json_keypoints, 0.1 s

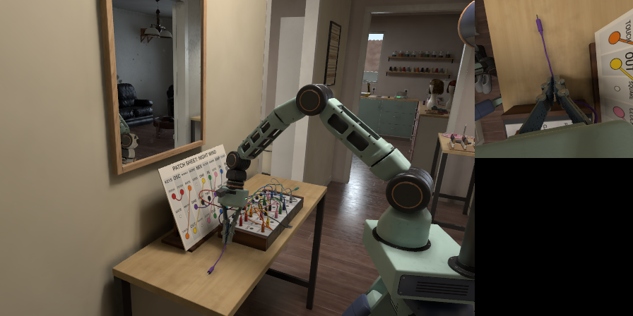R 540 -178 844, 8 28 -96, 97 -26 1, 3. Base. Camera 430 883 1450, 8 -96 -28, -100 -9 3
{"arm": {"points": [529.5, -211.4, 959.3, 528.6, -175.2, 844.4, 550.4, -181.0, 844.6]}, "base": [0.0, 0.0, 0.000]}

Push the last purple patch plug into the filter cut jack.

{"arm": {"points": [528.7, -212.6, 954.7, 529.4, -176.9, 839.7, 548.7, -182.1, 840.0]}, "base": [0.1, 0.1, 0.000]}
